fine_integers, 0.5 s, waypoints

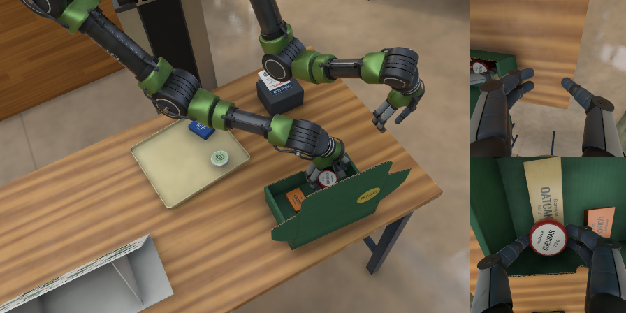R 499 290 56, 12 1 -99, 7 -100 0, 54, tips 0 -36 145, 12 36 147, -12 35 147. L 441 499 142, 1 -17 -98, -7 98 -17, 42, tips 0 31 146, 12 -29 147, -12 -29 147. Base. Camera 1009 -48 1141, -53 9 -84, 32 94 -10
49902,29041,5568,-31288,-1171,-1930,5407,0,-3579,14530,1152,3580,14660,-1151,3496,14678,44065,49921,14172,-1111,31259,-2726,4249,0,3054,14575,1152,-2919,14671,-1151,-2891,14655,0,0,0

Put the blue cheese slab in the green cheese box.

45394,25522,11503,-31169,-2009,-2072,6675,0,-4243,14530,1151,4140,14657,-1152,4158,14675,44059,49912,14180,-1111,31250,-2721,4226,0,3050,14579,1151,-2859,14644,-1152,-2924,14662,-1,-15,-1
